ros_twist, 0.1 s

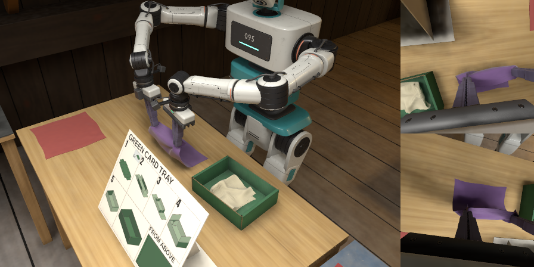R 478 -158 118, -6 12 -99, 3 99 12, 2. L 481 2 119, 0 -12 -99, -2 -99 12, 3. Base. Camera 1053 871 920, -50 -64 -59, -79 62 0

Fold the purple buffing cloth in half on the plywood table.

right_twist: {linear: {x: -0.017, y: -0.017, z: -0.019}, angular: {x: -0.01, y: -0.20, z: 0.00}}
right_gripper: {position: 0.003}
left_twist: {linear: {x: -0.027, y: -0.021, z: -0.019}, angular: {x: 0.04, y: -0.17, z: 0.00}}
left_gripper: {position: 0.003}
cmd_vel: {linear: {x: 0.000, y: 0.000}, angular: {z: 0.00}}
